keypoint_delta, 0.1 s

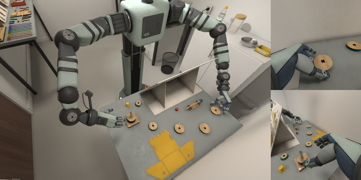R -70 520 263, 35 71 61, 86 1 -51, 63, tips 13 1 105, 17 77 106, 3 77 105, -11 77 103. L 535 678 390, -52 72 -46, -65 1 76, 48, tips 12 2 105, 12 -80 105, 5 -37 63, -9 -34 56. Base. Camera 701, 1 79 62, 100 -2 0

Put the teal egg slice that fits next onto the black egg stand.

R500500500496500503504500499t500500500i500500500m500501500r500500500 L493511494502499496496500503t500499500i500500500m500500500r500500500 B500500500
